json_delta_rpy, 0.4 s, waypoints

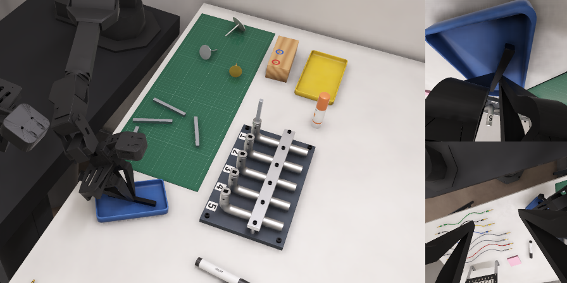R 259 -234 260, -3 -1 -100, 1 100 -1, 66. L 382 -41 21, 55 9 -83, -17 99 0, 8. Camera 732 -597 899, -22 64 -74, 91 40 7

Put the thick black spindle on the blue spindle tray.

{"right": {"position": {"x": 0.0, "y": 0.1, "z": -0.3}}, "left": {"position": {"x": 0.0, "y": -0.1, "z": -1.5}, "rotation": {"roll": 0.0, "pitch": 0.0, "yaw": -0.1}, "grip": 0.35}}
